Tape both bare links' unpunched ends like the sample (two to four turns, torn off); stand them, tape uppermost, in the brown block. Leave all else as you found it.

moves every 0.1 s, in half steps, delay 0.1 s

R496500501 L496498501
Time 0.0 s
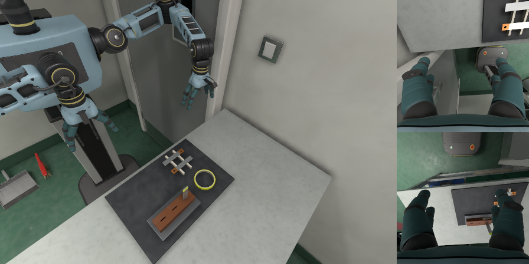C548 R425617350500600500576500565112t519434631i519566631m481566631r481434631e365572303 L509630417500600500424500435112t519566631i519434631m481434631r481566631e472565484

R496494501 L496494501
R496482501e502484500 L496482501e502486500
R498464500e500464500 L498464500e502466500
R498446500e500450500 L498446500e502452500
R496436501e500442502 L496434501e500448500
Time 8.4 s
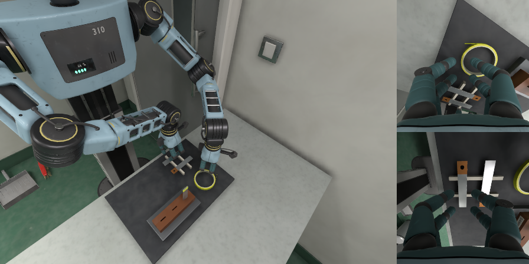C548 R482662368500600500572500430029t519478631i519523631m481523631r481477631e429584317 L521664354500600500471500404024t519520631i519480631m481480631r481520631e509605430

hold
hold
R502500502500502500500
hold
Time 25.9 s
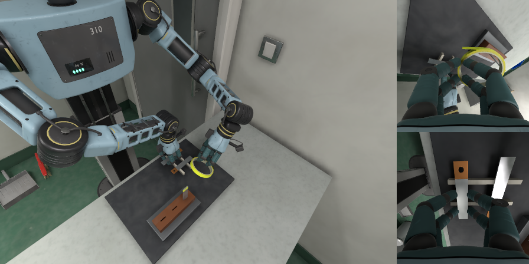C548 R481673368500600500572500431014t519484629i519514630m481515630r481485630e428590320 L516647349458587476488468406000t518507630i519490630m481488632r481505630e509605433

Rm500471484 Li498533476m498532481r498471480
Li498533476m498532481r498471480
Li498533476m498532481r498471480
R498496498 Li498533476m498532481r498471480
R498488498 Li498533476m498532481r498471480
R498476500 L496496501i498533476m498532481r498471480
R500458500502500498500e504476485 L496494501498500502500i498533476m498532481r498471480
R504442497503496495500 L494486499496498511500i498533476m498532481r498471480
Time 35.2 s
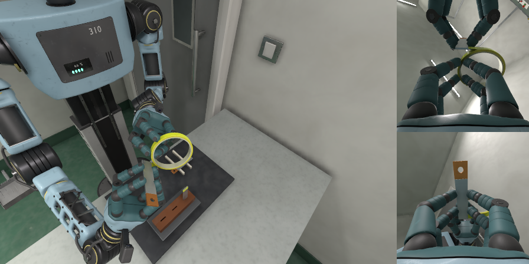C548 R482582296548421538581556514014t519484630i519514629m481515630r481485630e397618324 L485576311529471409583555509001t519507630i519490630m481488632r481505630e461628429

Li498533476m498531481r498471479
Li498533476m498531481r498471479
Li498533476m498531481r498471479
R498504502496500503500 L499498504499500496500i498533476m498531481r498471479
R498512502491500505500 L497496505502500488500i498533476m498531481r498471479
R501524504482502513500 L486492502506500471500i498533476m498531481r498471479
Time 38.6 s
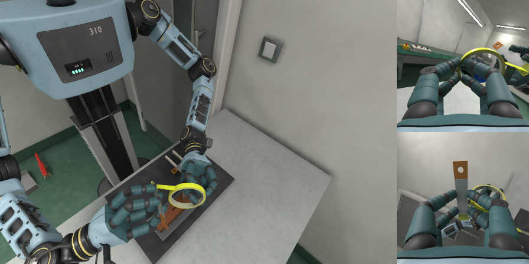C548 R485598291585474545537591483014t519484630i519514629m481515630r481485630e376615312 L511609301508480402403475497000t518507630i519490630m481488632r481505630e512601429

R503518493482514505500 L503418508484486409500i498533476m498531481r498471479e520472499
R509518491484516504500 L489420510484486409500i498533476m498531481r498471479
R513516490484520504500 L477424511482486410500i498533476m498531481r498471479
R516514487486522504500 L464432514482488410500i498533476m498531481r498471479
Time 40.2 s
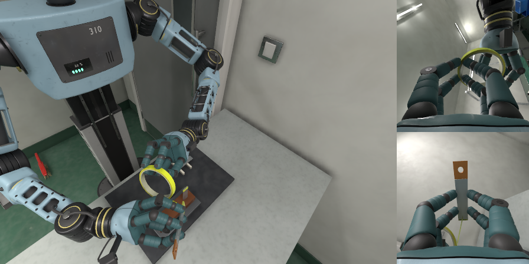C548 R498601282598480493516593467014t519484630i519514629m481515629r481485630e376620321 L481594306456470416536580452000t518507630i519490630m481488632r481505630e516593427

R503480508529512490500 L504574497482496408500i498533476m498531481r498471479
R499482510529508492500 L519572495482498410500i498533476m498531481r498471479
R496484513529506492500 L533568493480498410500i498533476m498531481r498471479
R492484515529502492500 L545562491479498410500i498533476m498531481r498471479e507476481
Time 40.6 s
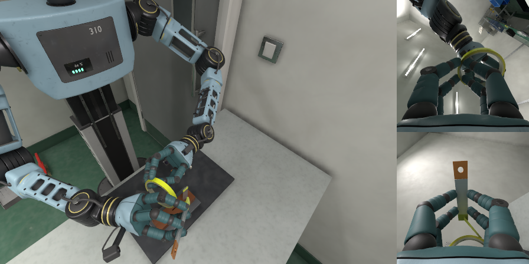C548 R499598283596477482520596483014t519484630i519514629m481515630r481485630e376621322 L482608306446488417573543447000t518507630i519490630m481488632r481505630e517590424

R490488518527498494500 L557552491477498410500i498533476m498531481r498471479e507476481
R489490518525494494500 L565540490475498411500i498533476m498531481r498471479e506480483
R489494520522492497500 L571528487473498411500i498533476m498531481r498471479e504482485
R487498522520490499500 L575516485471500411500i498533476m498531481r498471479e503482479
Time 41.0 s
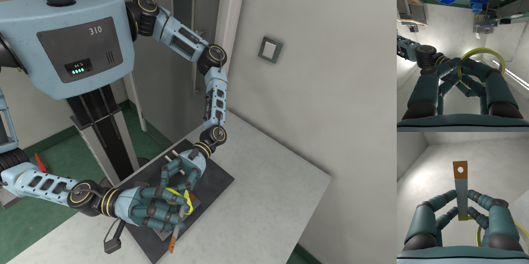C548 R498597285595477479524597499014t519484630i519514629m481515630r481485630e373620321 L493617304445506416583490445000t518507630i519490630m481488632r481505630e518587421

R487502522516490500500i500472484m500470482r500531481 L576504481469502412500i498533476m498531481r498471479e501482478
R487508522512490500500 L572490479465504412500i498533476m498531481r498471479e500482476
R487512522509490503500 L567478478463506415500i498533476m498531481r498471479
R487514522507490503500 L560466479461508415500i498533476m498531481r498471479
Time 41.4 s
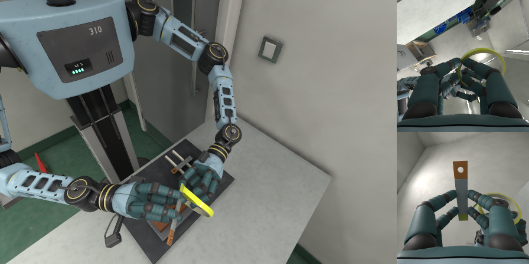C548 R496598289596478483523597510014t519484630i519514629m481515629r481485630e369619319 L506618300450517415563439451000t518507630i519490630m481488632r481505630e519584418

R489516520505490503500 L552456482459508413500i498533476m498531481r498471479
R491518520503492504500 L540446484459510413500i498533476m498531481r498471479
R495520519501494504500 L528440488459510413500i498533476m498531481r498471479
R496520517501496506500 L517438491459514413500i498533476m498532481r498471479
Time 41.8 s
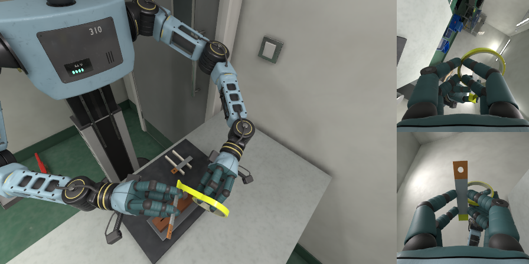C548 R494601292597481487521597514014t519484630i519514629m481515629r481485630e366619319 L515611296455521413518407468000t518507630i519490630m481488632r481505630e519581416

R498522514503498506500 L505436495457516413500i498533476m498531481r498471479
R500522512503500508500 L496434499459518413500i498533476m498531481r498471479
R501522510503502508500 L488432502459516413500i498533476m498531481r498471479e510480513
R503520508501504508500 L482428505457512413500i498533476m498532481r498471479e513478518
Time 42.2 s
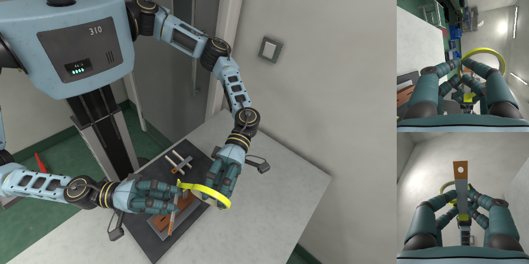C548 R494605295598485488517597515014t519484630i519514629m481515629r481485630e365618318 L516600295458522412465406493000t518507630i519490630m481488632r481505630e521578418

R503522506499508508500 L479426509457508415500i498533476m498532481r498471479
R503526504493514509500 L483412511457504428500i498533476m498532481r498471479
R498528502488522512500 L498390510458498446500i498533476m498531481r498471479
R494524501484524513500 L507388509462496465500i498533476m498532481r498471479
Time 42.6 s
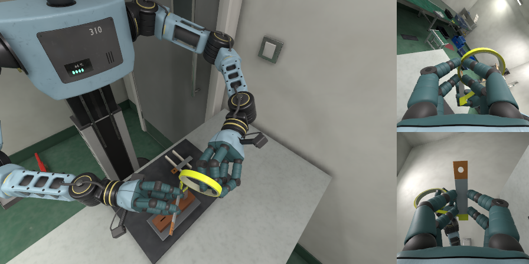C548 R495609295598490482513598513014t519484630i519514629m481515629r481485630e365617317 L514586296464518408426435517000t518507630i519490630m481488632r481505630e523574423

R492518501485518510500 L513406506473498482500i498533476m498532481r498471479
R492514501491510507500 L511438504485498492500i498533476m498532481r498471479
L505470503i498533476m498531481r498471479
Li498533476m498531481r498471479
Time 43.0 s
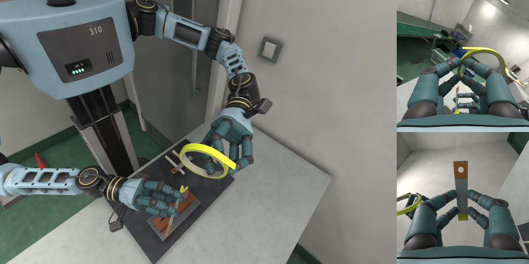C548 R494613295596494473508600505014t519484630i519513629m481514629r481485630e365616315 L516571297467508406418448524000t518507630i519490630m481488632r481505630e524573425

Lt502481490i498533476m498531481r498471479
L498498502i498533476m498532481r498471479
Li498533476m498531481r498471479
R498498502502502500500 L498500502501502504500i498533476m498531481r498471479
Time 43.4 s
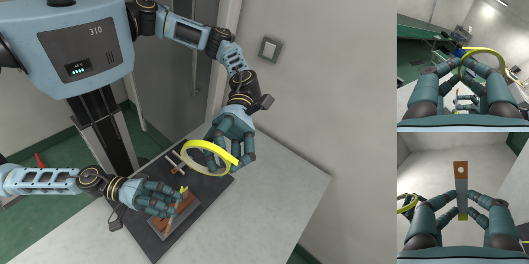C548 R494613295596494473508600505014t519484630i519513629m481514629r481485630e365616315 L516570297468508406418448524001t518507630i519490630m481488632r481505630e524573425

R498502502506502501500 L498502500501504510500i498533476m498531481r498471479
R497506507516504502500 L498506500506508525500i498533476m498531481r498471479
R495512509529506502500 L498510498510512543500i498533476m498531481r498471479
R494518513541510504500 L498514498517514562500i498533476m498531481r498471479
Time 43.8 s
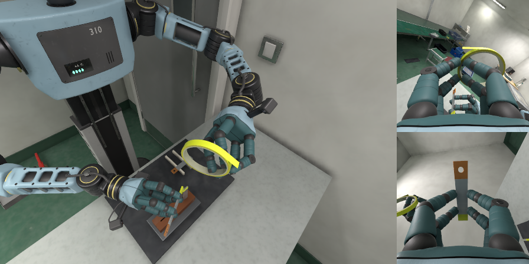C548 R494614295595497470507599513014t519484630i519513629m481514629r481485630e365615314 L516571297463506407427437525001t518507630i519490630m481488632r481505630e523575423

R492522515548512507500 L498518498521518576500i498533476m498531481r498471479
R490524518550516511500 L498520500527522583500i498533476m498531481r498471479
R489526518548520513500 L498520502527524585500i498533476m498531481r498471479
R487526520544522514500e514510512 L499520504531524584500i498533476m498531481r498471479e485508464
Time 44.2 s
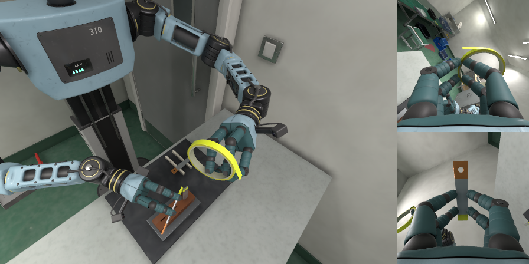C548 R493619297592512463505591541014t519484630i519513629m481514629r481485630e365614313 L516575296450498413468408520001t518507630i519490630m481488632r481505630e520579418

R485526520540524512500e517518522 L499518506533522584500i498533476m498531481r498471479e485504466
R483524521536526511500 L499516506537522583500i498533476m498531481r498471479
R483524519530530510500 L499518506539522583500i498533476m498531481r498471479
R483524519526530508500 L497516507541522583500i498533476m498531481r498471479
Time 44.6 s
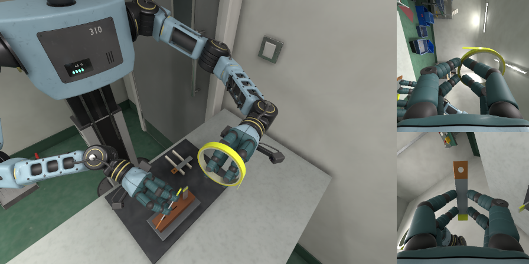C548 R490624300584527454507580560014t519484630i519513629m481514629r481485630e368618317 L516578297442488419520402500001t518507630i519490630m481488632r481505630e518580413

R483522519523532505500 L499518506542520581500i498533476m498531481r498471479
R483522519522532501500 L499516506544520580500i498533476m498531481r498471479
R483520519519532495500 L499516506546520578500i498533476m498531481r498471479
R483522519517532491500 L497516507548520578500i498533476m498531481r498471479
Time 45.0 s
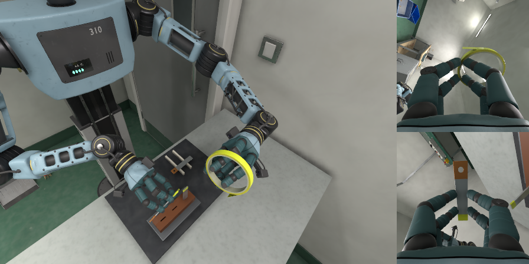C548 R487628303574535443518571568014t519484630i519513629m481514629r481485630e371623326 L516581298440480423561426472001t519507630i519490630m481488632r481505630e516582409

R485520518516530485500 L497514507550518577500i498533476m498531481r498471479
R487522518515530482500 L497514507550518579500i498533476m498531481r498471479
R489522520517528475500 L497514505548516580500i498533476m498531481r498471479e501502504
R491524520520526471500 L497512505548514580500i498533476m498531481r498471479e504504512
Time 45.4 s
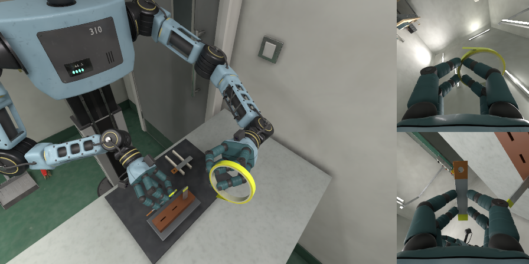C548 R485632306566534434538561569014t519484630i519513629m481514629r481485630e373626336 L516584298442475422581474448001t519507630i519490630m481488632r481505630e516583410

R495524521521524466500 L497512505548512580500i498533476m498531481r498471479e505506521
R499528520525520464500 L495512505549510582500i498533476m498531481r498471479e508510525
R505532519529518461500 L495512505547508582500i498533476m498531481r498471479e509508531
R513534518532514459500 L495512505545504584500i498533476m498531481r498471479e509508535
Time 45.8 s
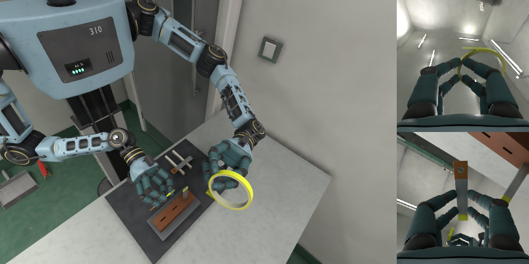C548 R485637309564531430558541571014t519484630i519513629m481514629r481485630e373628345 L516586299451471418577531443000t519507630i519490630m481488632r481505630e517584415

R523538517536512456500 L497512505543502585500i498533476m498531481r498471479
R528540514536510458500 L497510505540500579500i498533476m498531481r498471479
R530538512533506463500 L495510505534498568500i498533476m498531481r498471479
R526530508526504472500 L495506505526498551500i498533476m498531481r498471479
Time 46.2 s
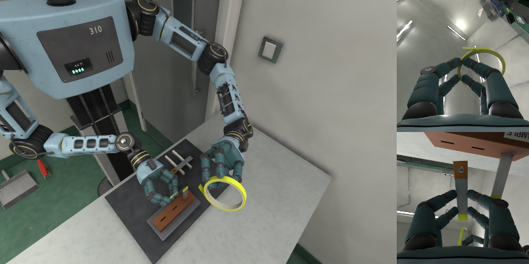C548 R490644311567529431569509572014t519484630i519513629m481514629r481485630e376628350 L516588299464472411550575457000t519507630i519490630m481488632r481505630e519585421

R519522505517502481500 L497504505517498534500i498533476m498531481r498471479
R513512504511500490500 L494500503509500521500i498533476m498531481r498471479
R504506501505500495500 Li498533476m498531481r498471479
L496498501i498533476m498531481r498471479
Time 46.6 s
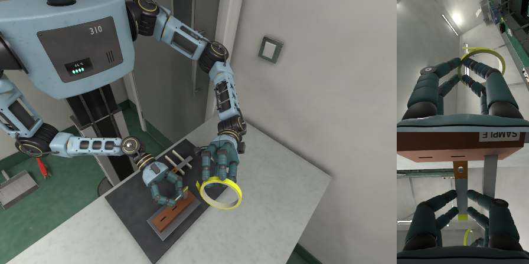C548 R493647312569528433570498571014t519484630i519513629m481514629r481485630e378628351 L516589300470474408537585463000t519507630i519490630m481488632r481505630e519586424

Li498533476m498531481r498471479
Li498533476m498531481r498471479
Li498533476m498531481r498471479
Li498533476m498531481r498471479
Li498533476m498531481r498471479
R498498498 L496498499i498533476m498531481r498471479
Li498533476m498531481r498471479
R496498499 Li498533476m498531481r498471479
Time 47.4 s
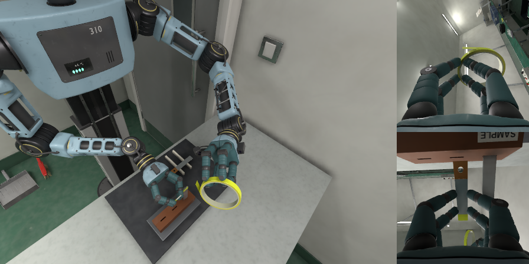C548 R493647312569528433570497571014t519484630i519513629m481514629r481485630e378628351 L516589299469474408537585463000t519507630i519490630m481488632r481505630e519586423

Li498533476m498531481r498471479
Li498533476m498531481r498471479
Li498533476m498531481r498471479
Li498533476m498531481r498471479
R496498501497500496500 Li498533476m498531481r498471479
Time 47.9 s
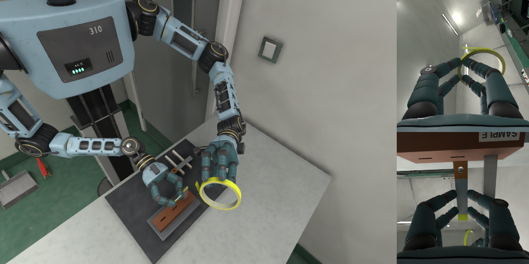C548 R492647312569528433570497571014t519484630i519513629m481514629r481485630e378628351 L516589299469474408537585463000t519507630i519490630m481488632r481505630e519586423

R496500501493500493500 Li498533476m498531481r498471479
R494500501486500488500 Li498533476m498531481r498471479
R492500501481500483500 Li498533476m498531481r498471479
R490500503479500479500 Li498533476m498531481r498471479
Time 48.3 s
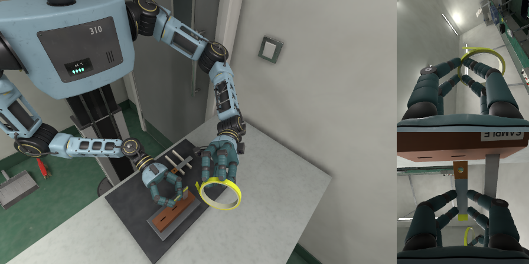C548 R492647312570520432570498571014t519484630i519513629m481514629r481485630e377628350 L516589299469474408537585463000t519507630i519490630m481488632r481505630e519586423

R490500503479500479500 Li498533476m498531481r498471479
R490500503481500481500 Li498533476m498531481r498471479
R492502503483500482500 Li498533476m498531481r498471479
R494504503 Li498533476m498531481r498471479
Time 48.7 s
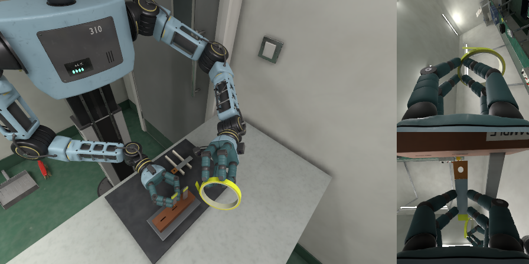C548 R491647312571503430570498571014t519484630i519513629m481514629r481485630e376628348 L516589299469474408537585463000t519507630i519490630m481488632r481505630e519586423

R496506503495500493500 Li498533476m498531481r498471479
R496506503 Li498533476m498531481r498471479
R496504503 Li498533476m498531481r498471479
Li498533476m498531481r498471479
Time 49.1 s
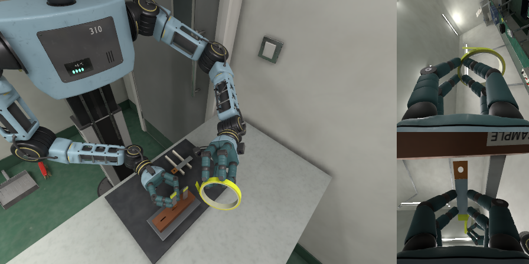C548 R490648313572499430570497572014t519484630i519513629m481514629r481485630e377628347 L516589299469474408537585463000t519507630i519490630m481488632r481505630e519586423

R498500500 Li498533476m498531481r498471479
Li498533476m498531481r498471479
Li498533476m498531481r498471479
Li498533476m498531481r498471479
Rt500516494r500532480 Li498533476m498531481r498471479
R498500500 Li498533476m498531481r498471479
R496502501 Li498533476m498531481r498471479
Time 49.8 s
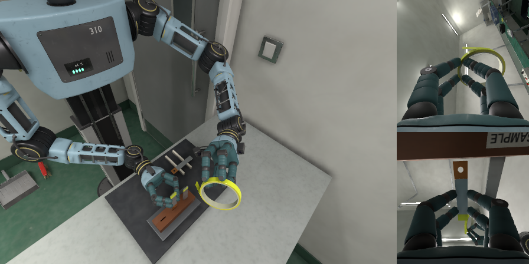C548 R490648313572499430570497572014t519483630i519513629m481514629r481485630e377628347 L516589299469474408537585463000t519507630i519490630m481488632r481505630e519586423

R496504501 Li498533476m498531481r498471479
R498506500 Li498533476m498531481r498471479
R498508500 Li498533476m498531481r498471479
R498506500 Li498533476m498531481r498471479
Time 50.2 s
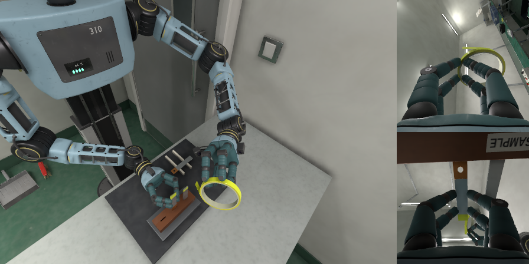C548 R490649313572499430570497572014t519483630i519513629m481514629r481485630e378628346 L516589299469474408537585463000t519507630i519490630m481488632r481505630e519586423

R498504500 Li498533476m498531481r498471479
Li498533476m498531481r498471479
Li498533476m498531481r498471479
Li498533476m498531481r498471479
Li498533476m498531481r498471479
Li498533476m498531481r498471479
R496502501 Li498533476m498531481r498471479
R496506501 Li498533476m498531481r498471479
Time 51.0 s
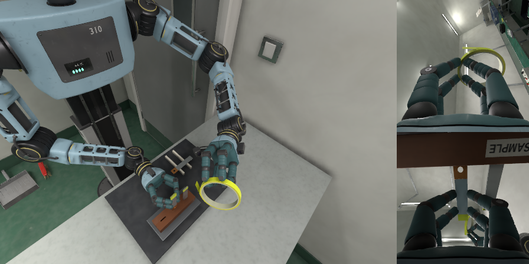C548 R490650313572499430570497572014t519483630i519513629m481514629r481485630e378628346 L516589299469474408537585463000t519507630i519490630m481488632r481505630e519586423

R498512500 Li498533476m498531481r498471479
R498516500 Li498533476m498531481r498471479
R498518500 Li498533476m498531481r498471479
R498518500 Li498533476m498531481r498471479
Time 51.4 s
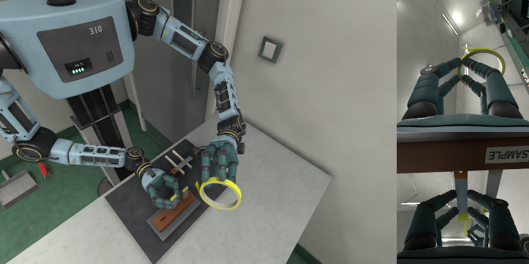C548 R490652312571499430570497571014t519483630i519513629m481514629r481485630e379628346 L516589299469474408537585463000t519507630i519490630m481488632r481505630e519586423

R498514500 Li498533476m498531481r498471479
R496510501 Li498533476m498531481r498471479
Li498533476m498531481r498471479
Li498533476m498531481r498471479
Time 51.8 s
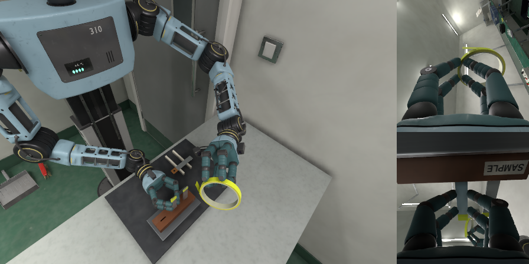C548 R490655313572499430570497572014t519483630i519513629m481514629r481485630e379628346 L516589299469474408537585463000t519507630i519490630m481488632r481505630e519586423

Li498533476m498531481r498471479
R498498500 Li498533476m498531481r498471479
Li498533476m498531481r498471479
Rt500513495i500479489m500477488r500525486 Li498533476m498531481r498471479
Rt500504499i500493497m500492497r500509496 Li498533476m498531481r498471479
Rt500499500i500501500m500501500r500499500 Li498533476m498531481r498471479
Rt500497500i500503500m500503500r500497500 Li498533476m498531481r498471479
